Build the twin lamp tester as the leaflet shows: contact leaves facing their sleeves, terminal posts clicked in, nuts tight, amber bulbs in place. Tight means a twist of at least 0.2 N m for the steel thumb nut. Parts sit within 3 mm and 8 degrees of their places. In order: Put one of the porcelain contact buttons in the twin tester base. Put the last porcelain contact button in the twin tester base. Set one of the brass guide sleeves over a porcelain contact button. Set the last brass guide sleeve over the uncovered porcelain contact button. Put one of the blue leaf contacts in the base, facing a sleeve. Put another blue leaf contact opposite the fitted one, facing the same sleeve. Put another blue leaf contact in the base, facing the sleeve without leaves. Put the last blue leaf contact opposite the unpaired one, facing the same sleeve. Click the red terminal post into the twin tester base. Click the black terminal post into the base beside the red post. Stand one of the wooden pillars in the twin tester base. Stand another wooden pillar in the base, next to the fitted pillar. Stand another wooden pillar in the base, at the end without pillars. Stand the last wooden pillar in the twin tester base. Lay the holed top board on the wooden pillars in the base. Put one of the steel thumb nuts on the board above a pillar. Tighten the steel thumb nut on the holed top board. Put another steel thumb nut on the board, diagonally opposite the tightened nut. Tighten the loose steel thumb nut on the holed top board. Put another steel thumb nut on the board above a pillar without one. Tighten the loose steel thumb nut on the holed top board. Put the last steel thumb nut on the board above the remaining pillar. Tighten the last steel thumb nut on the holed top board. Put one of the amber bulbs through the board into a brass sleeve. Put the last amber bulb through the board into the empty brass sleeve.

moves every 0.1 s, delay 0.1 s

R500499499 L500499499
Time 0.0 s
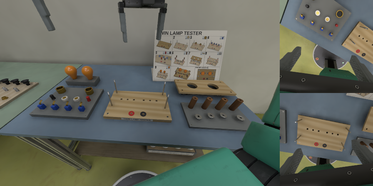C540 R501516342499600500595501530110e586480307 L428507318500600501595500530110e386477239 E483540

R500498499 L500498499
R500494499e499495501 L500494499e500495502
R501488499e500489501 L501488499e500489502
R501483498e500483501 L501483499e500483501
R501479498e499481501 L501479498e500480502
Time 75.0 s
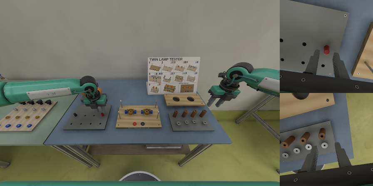C542 R605604339500600500600500494038e656543261 L436623342500600500600500501030e358550295 E500542

hold
L500504500
L500512500
L500517500
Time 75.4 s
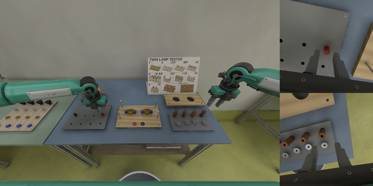C542 R605604339500600500600500494038e656543261 L436625342500600500600500501030e358552296 E500542

L500517499
L500512499
hold
hold
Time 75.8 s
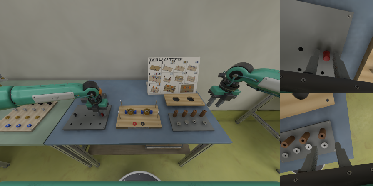C542 R605604339500600500600500494038e656543261 L436631342500600500600500501030e358554297 E500542

hold
L500500499500500500470
hold
hold
hold
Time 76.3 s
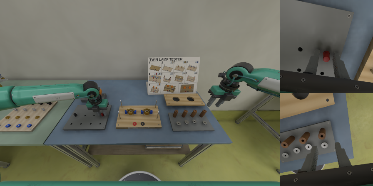C542 R605604339500600500600500494038e656543261 L436631342500600500600500501027e358554297 E500542

hold
hold
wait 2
L499488499
L500476499
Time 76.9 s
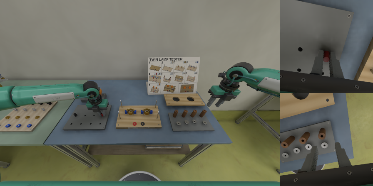C542 R605604339500600500600500494038e656543261 L436631342500600500600500501014e358554297 E500542

L502461498
L507452497e503480501
L518451494e510476508
L531459491
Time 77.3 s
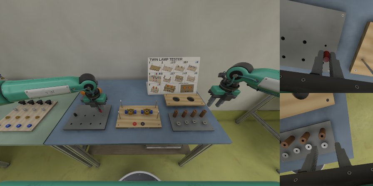C542 R605604339500600500600500494038e656543261 L438617342500600501600500501014e358549296 E500542

L543472487
L551483485
L554491484e539489534
L554495484e543488533
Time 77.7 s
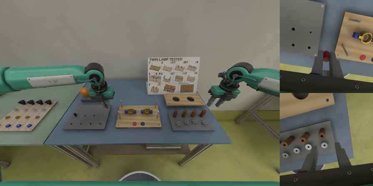C542 R605604339500600500600500494038e656543262 L457603336499600500600501501013e372540308 E500542

L554497483
L553500483
L549512485
L542526487
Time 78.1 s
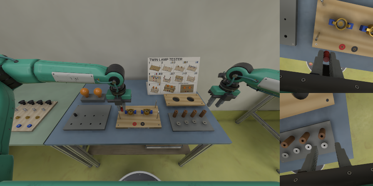C542 R605604339500600500600500494038e656543261 L480603330499600500600501501013e391538321 E500542

L527540491e532519518
L514547495e519523512
L504542497
L500529498
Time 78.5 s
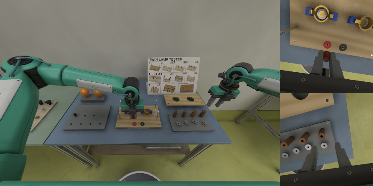C542 R605604339500600500600500494038e656543261 L490618327499600500600501501013e399544326 E500542

L499514499
L499505499
hold
hold
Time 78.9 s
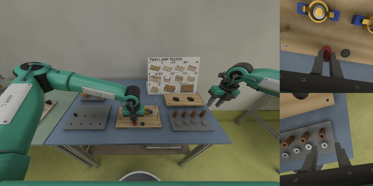C542 R605604339500600500600500494038e656543261 L490626327500600500600500501013e400549327 E500542

L499502499
L499505499
L500507499
L500506499501500500500
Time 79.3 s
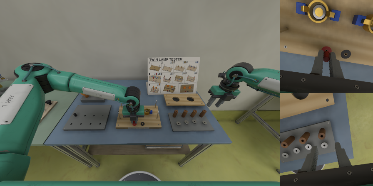C542 R605604339500600500600500494038e656543261 L490628327500600500600500501013e400549327 E500542

L499507499
L499508499
L499509499
L499507499
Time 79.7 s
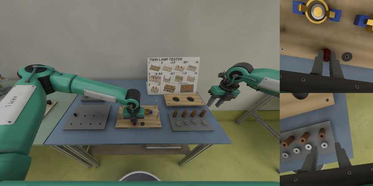C542 R605604339500600500600500494038e656543261 L490631327500600501600500501013e401551328 E500542

L499507499
L499506499
L499504499
L499501499
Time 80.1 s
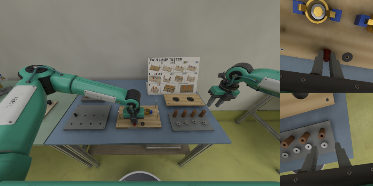C542 R605604340500600500600500494038e656543262 L490631327500600502600500501014e401552328 E500542

L499499499
L499497499
hold
hold
L499497499500500500513
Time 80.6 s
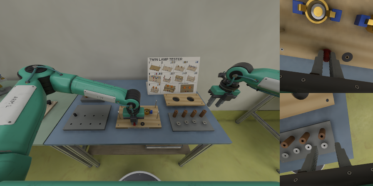C542 R605604339500600500600500494038e656543261 L490631327500600501600500501014e401552327 E500542

hold
hold
hold
L499494500
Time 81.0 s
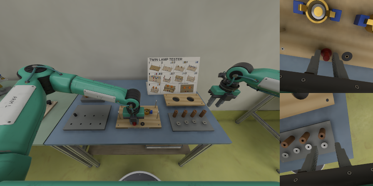C542 R605604339500600500600500494038e656543261 L490630327500600501600500501027e401551328 E500542

L499484499
L498471499
L496458499e493474494
L487454501
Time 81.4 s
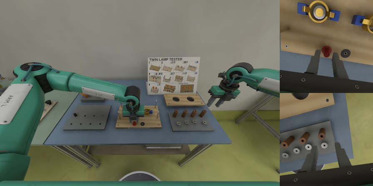C542 R605604339500600500600500494038e656543261 L490622327500600501600500501027e399545326 E500542

L473457503
L459470505
L450485507
L446498507
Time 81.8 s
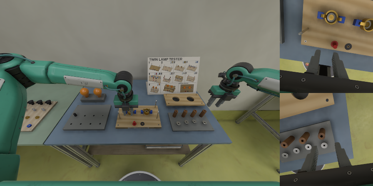C542 R605604339500600500600500494038e656543261 L480607328500600501600500501027e388539320 E500542

L444503508e455507468
L445504507500500500503e457505465
L445504507
L445504507
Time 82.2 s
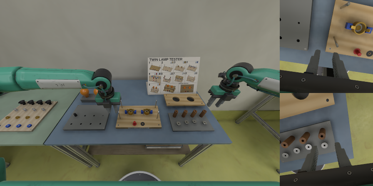C542 R605604339500600500600500494038e656543261 L455608332501600501600499501030e365542302 E500542

L444505508
L444505508
L445505508e473508462
L445504508500500501500
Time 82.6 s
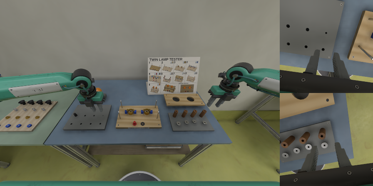C542 R605604339500600500600500494038e656543261 L435610335501600501600499501030e354546290 E500542

L446504508
L446504507
L445504507
L447508507500500500500
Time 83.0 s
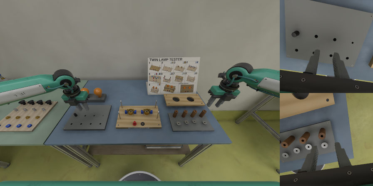C542 R605604339500600500600500494038e656543262 L412612339500600501600500501030e345550275 E500542

L452516507
L465522505
L481523502e499502496
L494517500
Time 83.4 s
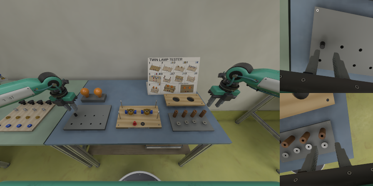C542 R605604339500600500600500494038e656543262 L393618342501600500600499501030e341554265 E500542

L500507500
L501501499
hold
hold
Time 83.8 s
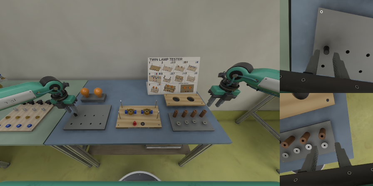C542 R605604339500600500600500494038e656543262 L391623342500600500600500501030e341554265 E500542

hold
hold
L501499499
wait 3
L500508499
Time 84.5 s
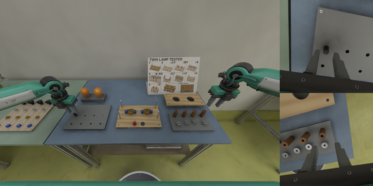C542 R605604339500600500600500494038e656543262 L392623342500600500600500501030e341554265 E500542

L500516499
L500519499
L500516499
L500509499
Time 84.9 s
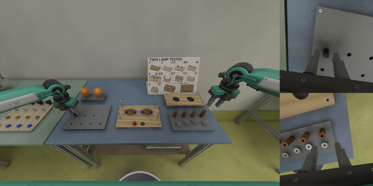C542 R605604339500600500600500494038e656543262 L392628342500600500600500501030e341555265 E500542

L500503499
hold
L500499499500500500470
hold
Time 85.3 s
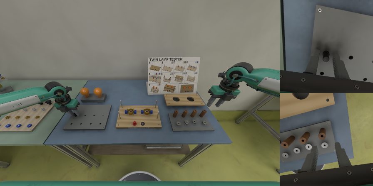C542 R605604339500600500600500494038e656543262 L392631342500600500600500501030e341556266 E500542

hold
hold
hold
hold
L500489499
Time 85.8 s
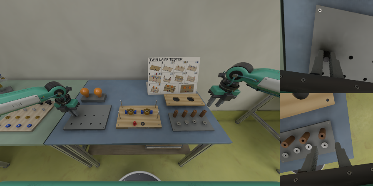C542 R605604339500600500600500494038e656543262 L392631342500600500600500501014e341556266 E500542

L501478499
L508465498
L517459496
L531464495
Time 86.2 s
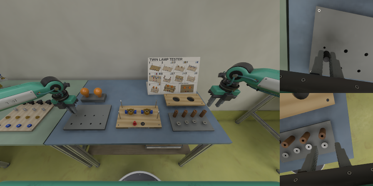C542 R605604339500600500600500494038e656543262 L394620341500600501600500501014e341554265 E500542

L544476494e510488525
L552485493e513487531
L554490492e516488534
L553492491e518489534
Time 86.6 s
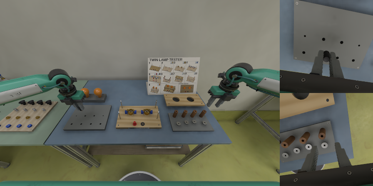C542 R605605339500600500600500494038e656543262 L412612339500600500600500501014e344550273 E500542

L554491491
L554491492
L554492492
L553492492
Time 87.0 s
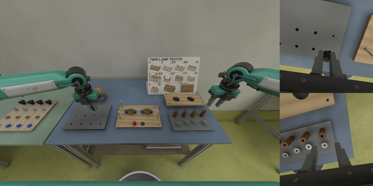C542 R605604339500600500600500494038e656543262 L437607336500600500600500501014e356544292 E500542

L553492492e535488539
L553492492e538487538
L553492491e540488536
L553491492e543489534
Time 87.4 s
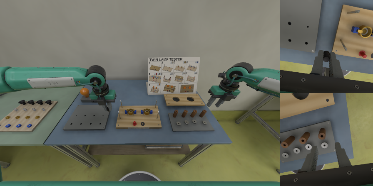C542 R605604339500600500600500494038e656543261 L457605333500600500600500501014e367540304 E500542

L553491492
L553491492
L553493492
L553496492
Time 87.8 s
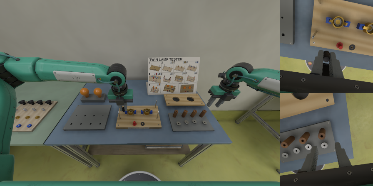C542 R605604339500600500600500494038e656543261 L479601330500600500600500501014e385536317 E500542

L551503492e552495521
L544518493e546503518
L534533494e537516516
L518545496
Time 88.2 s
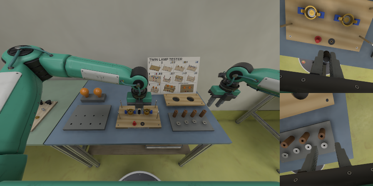C542 R605604339500600500600500494038e655543261 L499606328500600500600500501014e406534327 E500542

L506548498
L500541499
L499528499
L499513499
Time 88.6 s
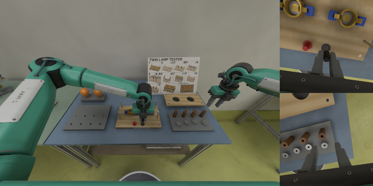C542 R605604339500600500600500494038e656543261 L503625327500600500600500501014e413547331 E500542

L499504499
hold
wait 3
L498499499
hold
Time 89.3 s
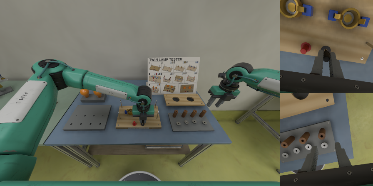C542 R605604339500600500600500494038e656543261 L503626327500600500600500501014e413548331 E500542

L498499499
hold
hold
L499502498
L499506498
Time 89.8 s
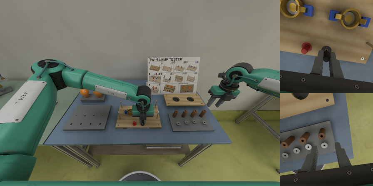C542 R605604339500600500600500494038e656543261 L503627327500600500600500501014e413548331 E500542

L499507498
L499506499
L499507499
L499508499
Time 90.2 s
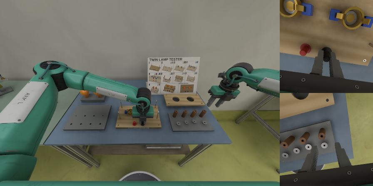C542 R605604339500600500600500494038e656543261 L502630327500600500600500501014e413550331 E500542

L499508499
L499508499
hold
hold
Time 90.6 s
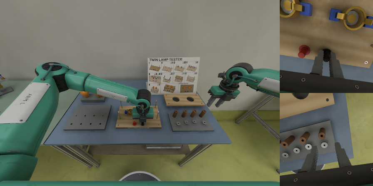C542 R605604339500600500600500494038e656543262 L503631327500600501600500501014e414551332 E500542

L499504499
L499501499500500500500
L499499499
L499497499
hold
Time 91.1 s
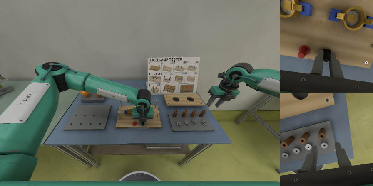C542 R605604339500600500600500494038e656543261 L503631327500600501600500501014e413551331 E500542

hold
L499497499500500500513
hold
hold
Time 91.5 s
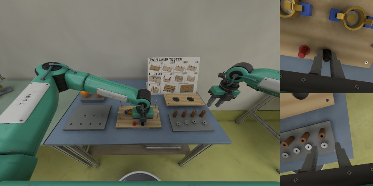C542 R605604339500600500600500494038e656543261 L503631327500600501600500501027e413550331 E500542

hold
L499494499
L499485499
L497472500500500500505e496482497
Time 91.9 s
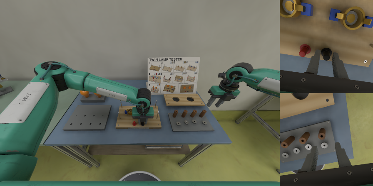C542 R605604339500600500600500494038e656543261 L503629327500600501600500501027e413550331 E500542

L493460502500499500500
L485455507500498500505
L473459513500498500500
L462470519500498500504
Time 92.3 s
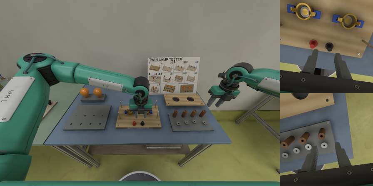C542 R605604339500600500600500494038e656543261 L498613329500600501600500502037e409541329 E500542

L455482522500498500500
L452490524500498500504e459498481
L452494524500498500500
L451495524500498501503
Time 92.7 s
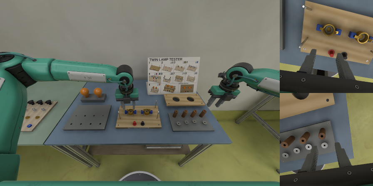C542 R605604339500600500600500494038e656543261 L478606340501600501600499506045e388538319 E500542

L451495524500498501500
L451495525500498500504
L451495525e472502479
L451495524500499500504
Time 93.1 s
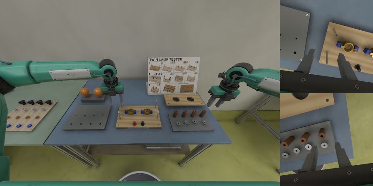C542 R605604339500600500600500494038e656543261 L458604350501600500600499508052e374540310 E500542

L452495524501498501500
L451496524501498501504
L451496525500498501500
L451495525500498500504e486502486
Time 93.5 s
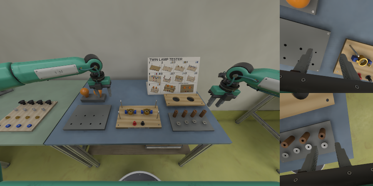C542 R605604339500600500600500494038e656543261 L438602361500600500599500510060e365542303 E500542

L452495525500498500500
R496501501 L452495524500498500504
R491505505 L451495524
R489513506 L452495525501498501504
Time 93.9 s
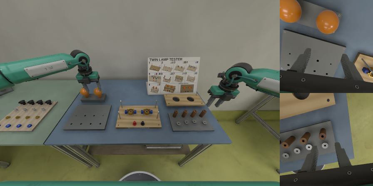C542 R604605340500600500600500494038e656543262 L420601370501600500599500513068e361542299 E500542

R493525503 L451495525
R498533500e500513507 L454500523501498500504e500501501
R501536498e500514506 L457507522500498500500
R501532498 L467514517
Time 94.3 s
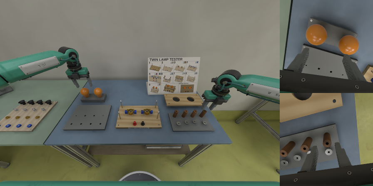C542 R602618341500600500600500494038e655546266 L398601381501600500599499516076e359544297 E500542

R500523499 L482520508501499501500
R499513499 L494517502501499501500
R500505499 L499508499
R500501499 L501501499500500500503
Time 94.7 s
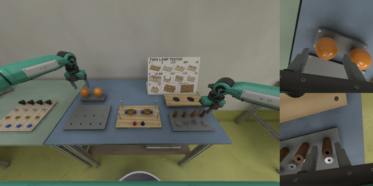C542 R602625341500600500600500494038e655547267 L393607384500600500599500517076e360546297 E500542

hold
R500499499501499500475 L500499499
hold
R500499499500500500500
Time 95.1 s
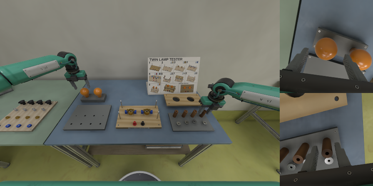C542 R602625341500600501600500494026e655548267 L393607384500600500599500517079e360547297 E500542

hold
hold
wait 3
L501499499
hold
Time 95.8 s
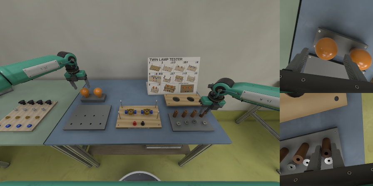C542 R602625341500600500600500494021e655548267 L393607384500600500599500517079e360547297 E500542

hold
hold
R500489499
R499478499
R496464499
